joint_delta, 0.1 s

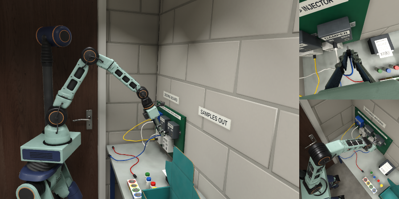R joints -21 23 -4 107 7 23 -9, 591 193 235, 43 17 -89, 37 -93 0, 15. Torso joints 389. Base. Camera 588 -1190 700, -5 98 -19, 100 6 4

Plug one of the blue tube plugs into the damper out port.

R502503501494500504499485 B500500500
